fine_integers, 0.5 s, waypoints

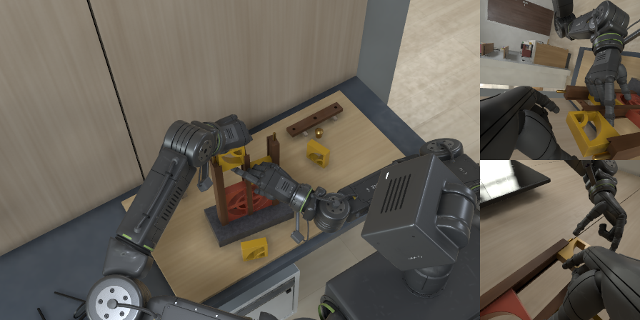R 499 63 203, 83 33 -44, 30 40 87, 61, tips 13 -10 103, 14 90 103, 5 36 62, -8 34 55, -18 33 50. L 517 87 333, 55 -10 -83, 17 99 -1, 51, tips 13 4 105, 13 -82 106, 5 -37 62, -8 -33 55, -18 -32 49. Base. Camera -170 422 1304, 53 -27 -80, -52 -85 -5
49863,6283,20340,9784,19667,10219,6108,1252,-1049,10313,1356,8997,10349,502,3642,6197,-821,3363,5516,-1792,3279,4974,51746,8712,33289,2143,25464,-743,5057,1295,359,10477,1289,-8225,10551,518,-3690,6187,-834,-3345,5477,-1824,-3246,4946,0,0,0

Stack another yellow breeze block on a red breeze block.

49231,6355,12971,9765,19669,10223,6171,1256,-1107,10338,1257,9097,10332,503,3642,6206,-822,3362,5520,-1772,3288,4976,49282,11592,34335,-744,27778,183,2502,1297,-1412,10490,1293,-6575,10565,519,-3693,6195,-837,-3367,5537,-1804,-3248,4965,-13,3,1
